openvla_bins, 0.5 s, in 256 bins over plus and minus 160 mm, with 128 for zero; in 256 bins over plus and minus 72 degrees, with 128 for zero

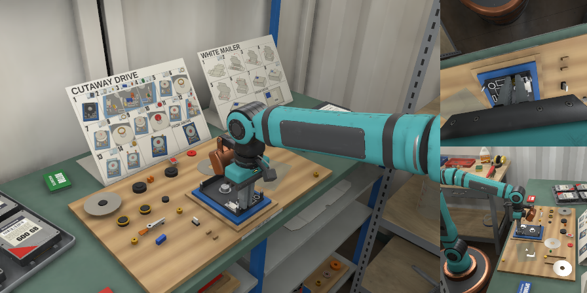R 65 140 932, -1 86 51, -72 34 -60, 8. Base. Camera 647, 1 -86 -51

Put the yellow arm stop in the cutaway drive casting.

128 128 128 128 128 128 54 128 128 128
